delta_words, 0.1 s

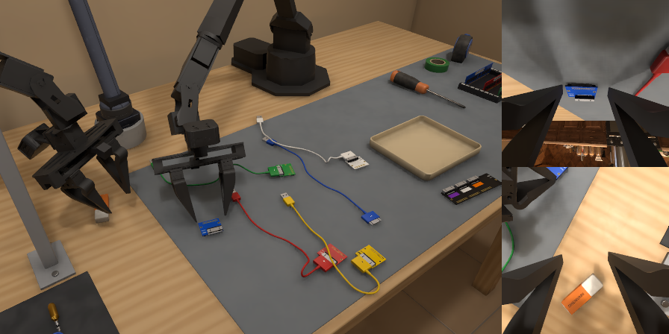R -223 446 505, 37 92 -12, -40 4 -92, 48. L -71 479 506, 20 77 -61, 95 0 30, 48. Camera 498, 0 61 79, 100 1 0

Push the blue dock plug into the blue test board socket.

R right 16 up 1 tipnear 1 cw 5 close 1 L right 20 up 24 away 2 ccw 1 close 1
